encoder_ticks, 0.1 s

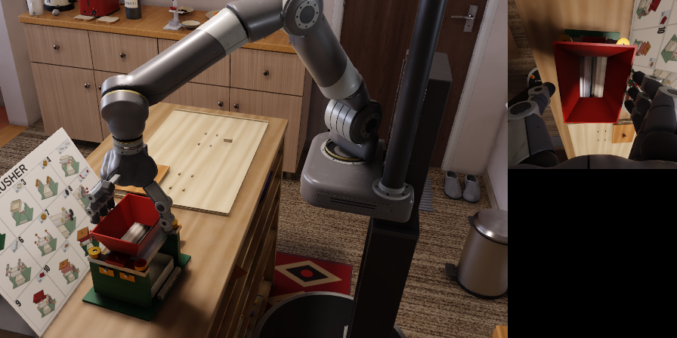R joints -50 31 -6 86 -18 72 28, 487 434 188, 3 0 -100, 100 -7 3, 134, tips 0 -80 176, 30 78 178, 0 77 178, -30 78 178. Torso joints 798. Base. Camera 37 1229 877, 19 -82 -53, -97 -25 4
1476,2405,1978,3025,1848,2872,2361,134,0,-80,176,30,78,178,0,77,178,-30,78,178,798,0,0,2048

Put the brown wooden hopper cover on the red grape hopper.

1475,2395,1977,3008,1834,2907,2350,134,0,-80,176,30,77,177,0,78,178,-30,78,178,798,0,0,2048
